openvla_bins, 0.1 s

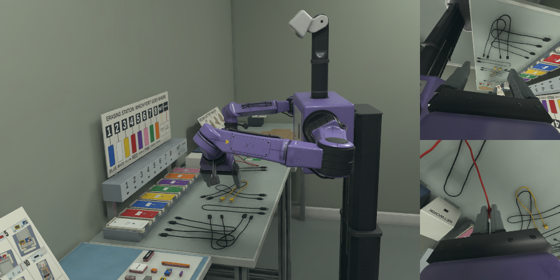R 100 66 2075, -2 98 18, 65 15 -74, 10. L 43 134 1319, 21 65 73, -95 -3 30, 84. Base. Camera 691, -5 -97 -24

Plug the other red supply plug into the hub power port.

115 124 130 130 155 135 0 128 128 128 128 128 128 228 128 128 128
